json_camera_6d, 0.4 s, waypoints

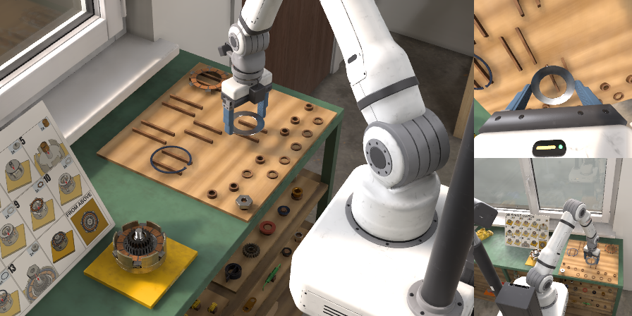R 20 -87 1809, -3 75 66, 76 -41 50, 88. Base. Camera 1192, 2 -75 -66
{"arm": {"position": [0.020, -0.087, 1.809], "rotation": [-0.648, -0.515, 0.561, 0.761, -0.413, 0.500], "gripper": 0.088}, "base": [0.000, 0.000, 0.000]}

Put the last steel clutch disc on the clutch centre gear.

{"arm": {"position": [-0.055, -0.021, 1.679], "rotation": [-0.649, -0.513, 0.562, 0.760, -0.413, 0.501], "gripper": 0.082}, "base": [0.000, 0.000, 0.000]}
